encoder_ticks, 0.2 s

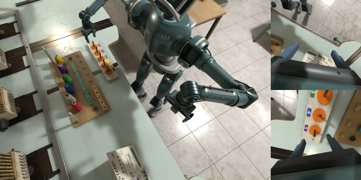R joints 88 106 -105 109 -95 73 -102, 270 -537 131, 0 0 -100, 97 26 0, 71. L joints 122 75 -95 112 108 -111 40, 362 358 386, 0 0 -100, 0 100 0, 110. Torso joints 474. Base. Camera 677 392 1068, -33 -32 -89, -73 68 3
3048,3255,851,3284,964,2884,891,71,3433,2898,971,3317,3278,787,2502,110,474,0,0,2048

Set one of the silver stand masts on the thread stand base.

3048,3255,851,3284,963,2884,892,71,3433,2898,971,3317,3278,787,2502,110,474,0,0,2077
